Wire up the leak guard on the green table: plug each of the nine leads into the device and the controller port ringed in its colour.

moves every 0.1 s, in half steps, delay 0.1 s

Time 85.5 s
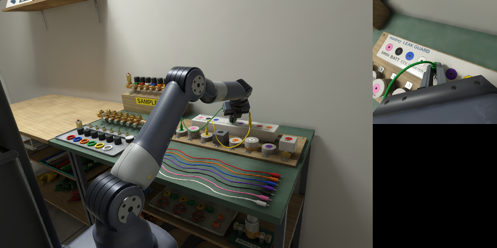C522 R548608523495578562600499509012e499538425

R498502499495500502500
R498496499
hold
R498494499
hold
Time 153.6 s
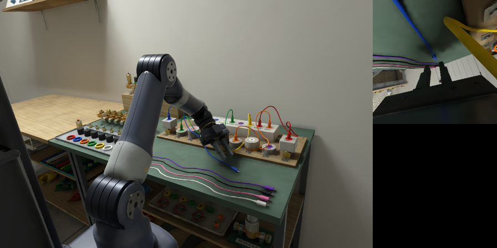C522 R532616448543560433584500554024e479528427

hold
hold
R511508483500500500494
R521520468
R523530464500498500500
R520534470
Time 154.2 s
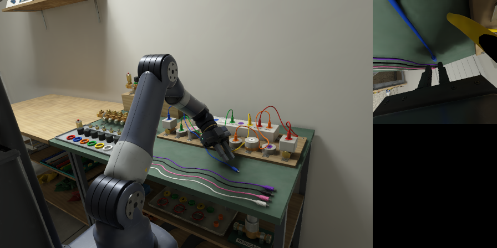C522 R534618445543560433584500554018e480528427

R512528481
R505516491
R500508496
hold
hold
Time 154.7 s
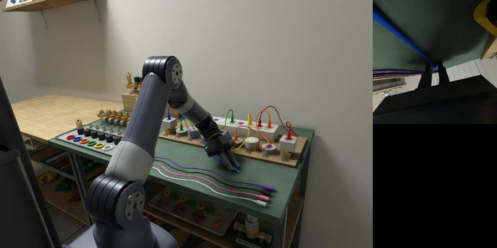C522 R537624441544560433583500555018e483529427

R501502498502500501482
hold
hold
hold
R500490500
R499470502
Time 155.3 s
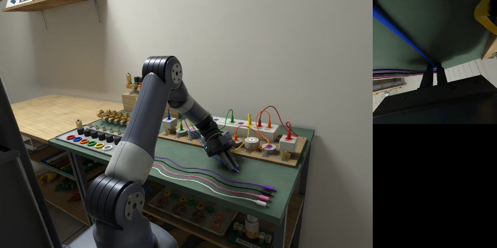C522 R537624441543560433584500555012e483529427

R498444508504502502500
R495422518509504505500
R493408530516508508500
R488398546524510515500
R488398559529512517500
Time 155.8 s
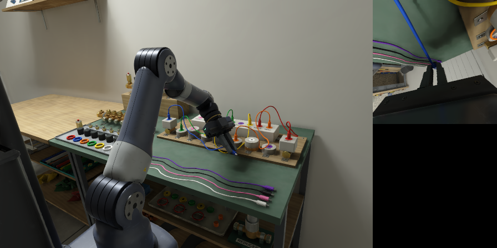C522 R536606447538568438586500551012e479523420

R487402570534516517500
R487410579537518519500
R487416588542518519500
R489430593545518518500
R489442596547518517500
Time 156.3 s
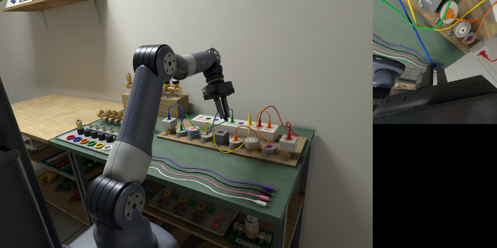C522 R532583466518589458592500539012e480521417

R490454598548520516500
R491468597549520514500
R495482598550520512500
R497494599551520510500
R497512602551520510500
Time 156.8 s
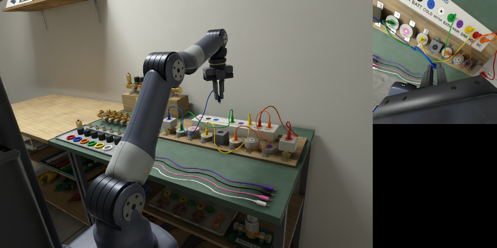C522 R530572495500600503598500521012e485526422

R498524600550520508500
R500542601551520506500
R501558599550520503500
R503574591545518500500
R501588581538516499500
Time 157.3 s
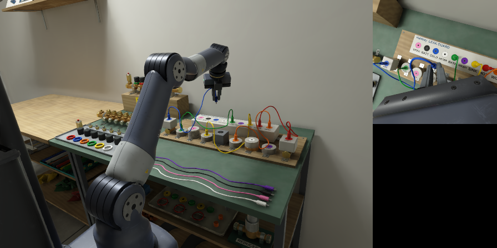C522 R529582522498589547600500503012e485527423

R501590564527512500500
R502580539513506500500
R501562521
R499538506
R500518500
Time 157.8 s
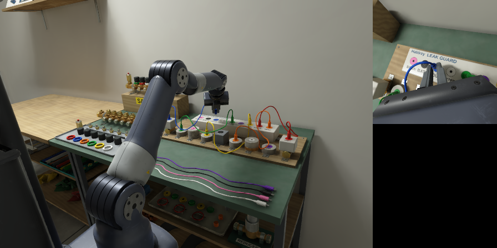C522 R529601535502580560600501497012e487532428

R501508498
R499504497
hold
hold
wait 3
R501504498
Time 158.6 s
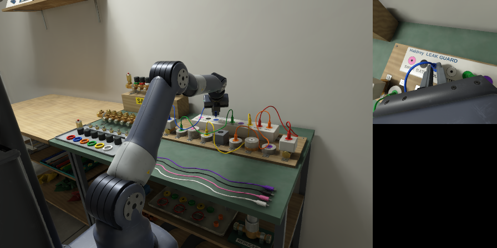C522 R529603535502580560600500497012e487533429

R503508499
R503512499
R501510498
R499514497
R498518499
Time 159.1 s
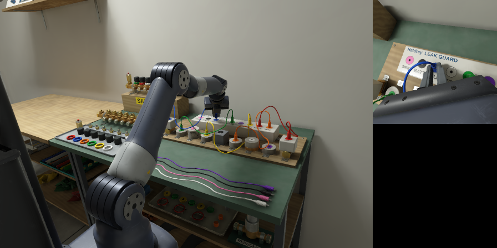C522 R530606535502580560600501497012e487534430

R501524498
R501530498
R501536498
R500538500
hold
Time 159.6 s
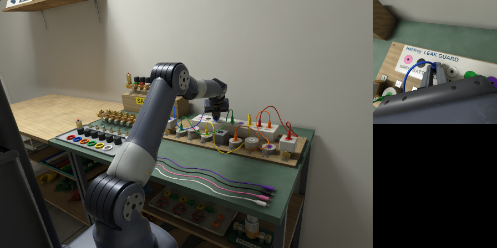C522 R530608535502578562600500497012e488535430

hold
R501522498
R501510498
R501502498
R499496497
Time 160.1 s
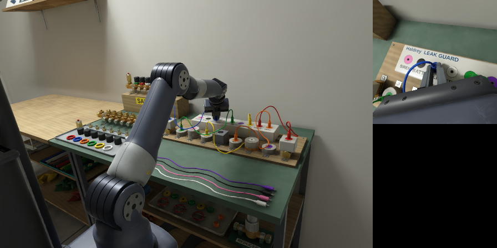C522 R530608535502579561600500497012e488535430

hold
hold
R501496498500500500512
hold
hold
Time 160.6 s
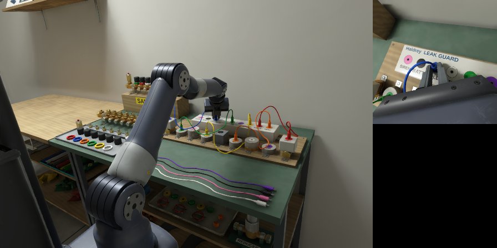C522 R530608535502580560600500497019e488535430

hold
R498490495
R499476488
R500454478498498499500
R500434469491496500500
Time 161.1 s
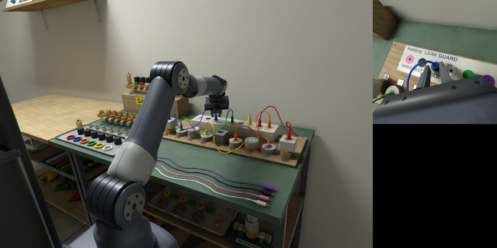C522 R530604534502580560600500497024e487533429

R501418453482490500500
R506410436473482500500
R511410413465476498500
R515424395458472494500
R519440379454470492500
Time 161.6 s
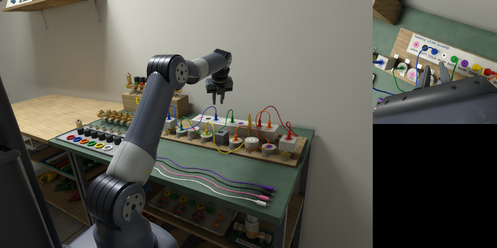C522 R531583518496591541599500512024e487528423

R523460368454470492500
R523478362456470489500
R525492358455470486500
R524504360456472484500
R528516362459472484500
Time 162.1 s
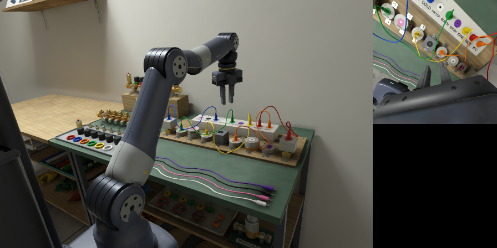C522 R538575483500600501592499538024e487523416

R525526362461472480500
R524534364462472478500
R524542369464472477500
R525548376465472476500
R523558379466472474500
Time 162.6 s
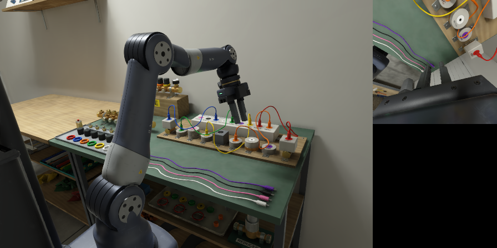C522 R545582451520594473581499558024e479513402

R522566386467472472500
R521574396469472468500
R518586408468470466500
R513586430473472468500
R507578456480476474500
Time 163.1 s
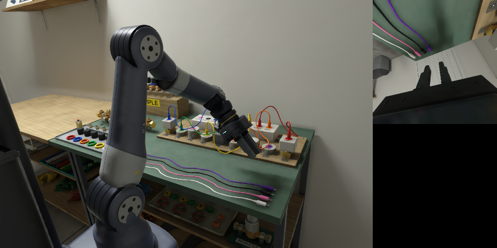C522 R551603420556571457562500579024e474509395

R503562477487484482500
R501546489493492492500
R500530496
R499516497500500500500
hold
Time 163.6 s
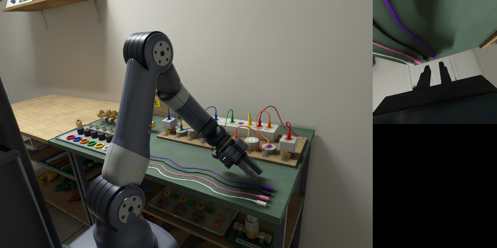C522 R552616415567561457553500585024e479512401

hold
hold
R514512489500500500494
R530524481
R532532481
R527532482
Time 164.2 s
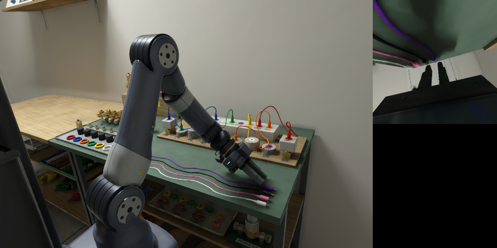C522 R556620413567561457553500584018e482514403

R517524489
R507516495
R501508498
hold
hold
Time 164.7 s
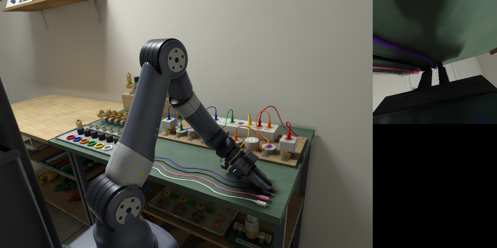C522 R559624411567560457553500585017e487517405

R498502499500500500482
hold
hold
hold
R501490503
R503470504
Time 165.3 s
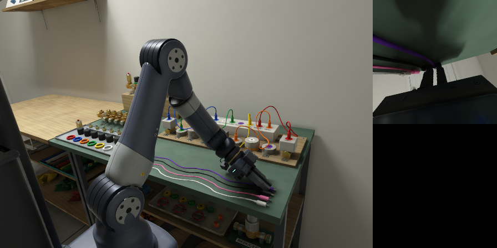C522 R559624411567560457554500584011e487517405

R502446505504506505500
R502430510510516512500
R505426521515524519500
R508430533520532526500
R508436542526538529500
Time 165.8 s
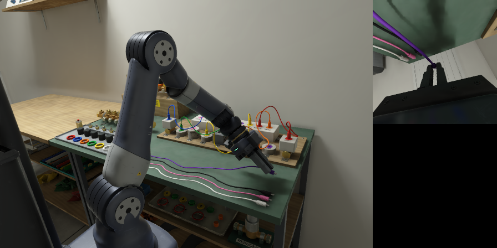C522 R560609415555570454564500577011e481512398

R510448546531538527500
R511458548532538525500
R513462549533538524500
R513466549535538520500
R515472550537538516500
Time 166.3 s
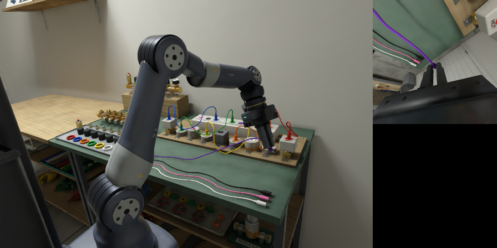C522 R563596428520591465587500549011e487515399

R514476552537538515500
R516478553537540512500
R516482553538540508500
R516486553540538505500
R515488550541538503500
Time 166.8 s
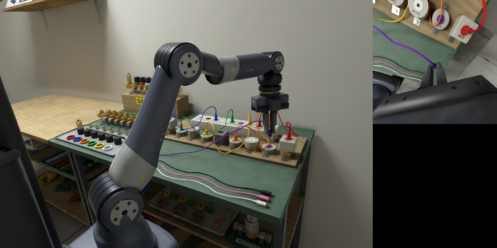C522 R567591441501600491599500517011e496520400

R515494550540540500500
R516500548539538498500
R516504548539538493500
R517512547539538490500
R515520546539540489500
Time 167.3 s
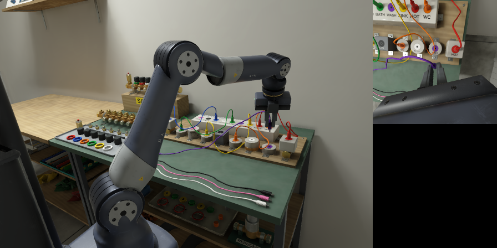C522 R572590457507595530597500477011e496519397

R515532541539538486500
R515546537536538482500
R511560528525530486500
R505566516513516491500
R503558508
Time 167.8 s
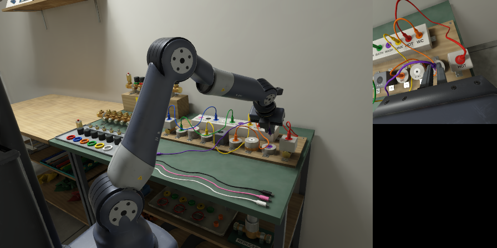C522 R575600466529581550586501449011e493516396

R501538503
R500518500
R498508499
hold
hold
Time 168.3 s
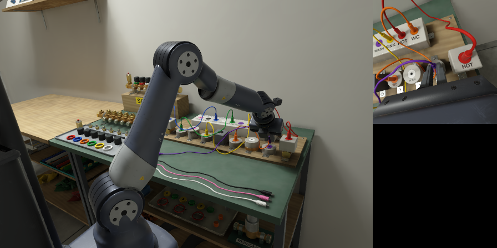C522 R576610467532580551585500447011e496519398

R498498499
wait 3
R498502499
R496508500
R496510500
R498510499
R499514497
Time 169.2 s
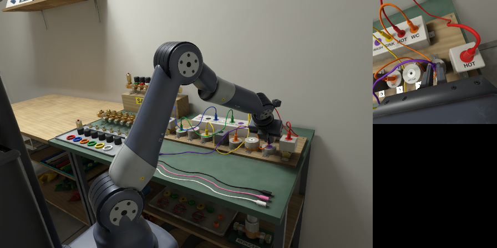C522 R575611468532580551585500447011e496519399

R499518497
R498522499
R498528499
R498532499
R498532499
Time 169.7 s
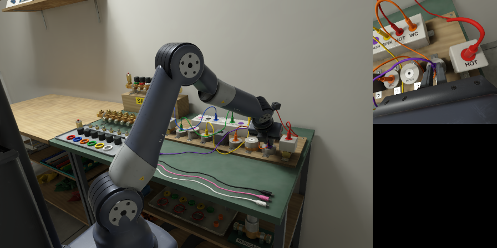C522 R575613467533579552585500447011e497520399

R498532499
hold
R498522499
R498512499
R498506499
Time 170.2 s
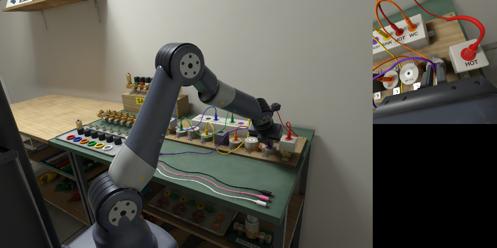C522 R575614467533578553585500447011e497520399

R498500499
hold
hold
R496500498500500500500
hold
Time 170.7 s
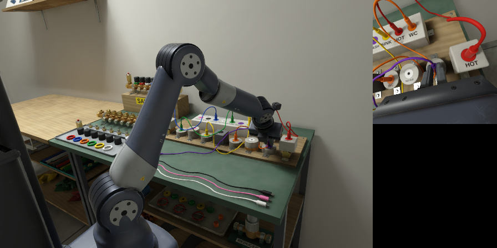C522 R575614468532580551585500447011e497520399

hold
R498514499
R498526499
R498536499
R498542499
